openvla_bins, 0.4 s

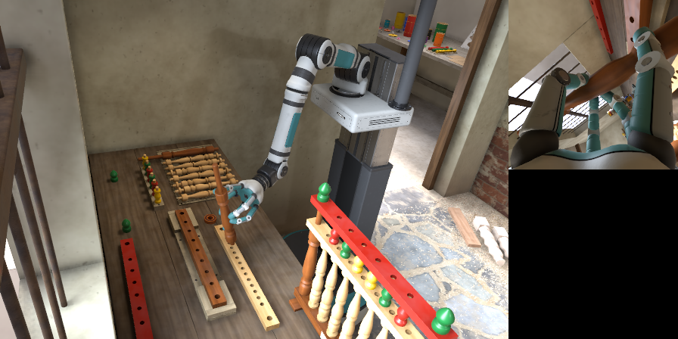R -82 144 1303, -62 60 -50, 78 38 -50, 26, tips 0 -24 147, 89 -30 145, 11 17 145, -10 16 145, -93 -30 144. Base. Camera 1004, 7 -85 -52

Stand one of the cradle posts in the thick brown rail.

150 159 63 90 101 134 17 128 128 128 128 128 128 129 128 128 127 127 128 128 128 128 128 128 128
